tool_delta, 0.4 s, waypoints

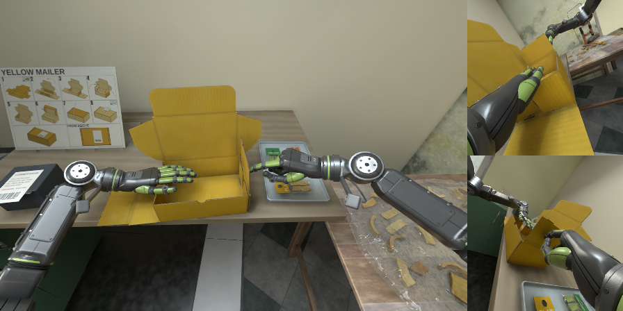R 97 407 365, -59 79 17, -75 -61 26, 0, tips 33 78 94, 29 109 122, 5 40 64, -9 37 59, -22 38 54. L -190 481 355, 51 86 0, -83 49 -26, 28, tips 51 -105 74, 27 -143 97, 4 -153 102, -17 -145 97, -40 -123 85. Base. Head -3 41. Camera 1355, 0 66 75, 100 0 0

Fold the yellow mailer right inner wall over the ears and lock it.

R500504501500500499500i500501499m500500500r500500500l500500500 L500503505500502499501t500500500i500500499r500500500l500501501 B500499500 E501499
